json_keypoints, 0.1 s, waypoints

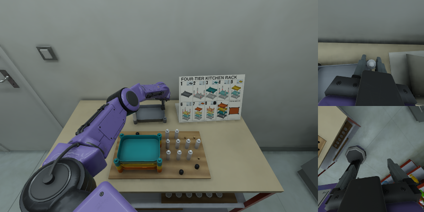R 372 -454 475, 0 0 -100, 0 -100 0, 94. L 734 486 82, 51 27 -81, 47 -88 0, 30. Base. Head 38 44. Camera 115 50 734, 57 44 -69, 61 -79 0
{"right": {"points": [372.4, -453.9, 594.5, 372.4, -396.9, 474.6, 372.5, -510.9, 474.5]}, "left": {"points": [672.4, 452.8, 179.2, 745.9, 463.5, 81.6, 722.2, 507.6, 81.5]}, "base": [0.0, 0.0, 0.000], "head": [0.656, 0.761]}

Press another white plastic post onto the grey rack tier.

{"right": {"points": [372.4, -453.4, 595.1, 372.3, -396.3, 475.2, 372.4, -510.3, 475.1]}, "left": {"points": [672.5, 451.9, 181.2, 747.7, 460.2, 83.6, 720.3, 510.9, 83.9]}, "base": [1.1, 0.0, 0.001], "head": [0.654, 0.761]}
